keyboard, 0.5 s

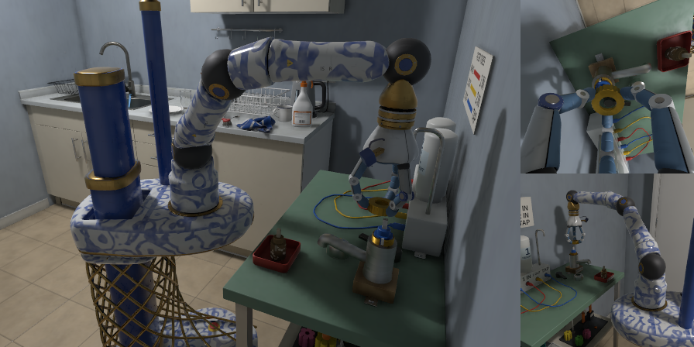R 229 305 591, -1 100 1, -31 -1 95, 41, tips 0 -27 145, 25 15 145, -25 15 146. Base. Camera 501, 0 39 92, 100 -1 0

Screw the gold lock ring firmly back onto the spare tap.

> d11 f13 w1 q10 x15 thumb 0 -1 1
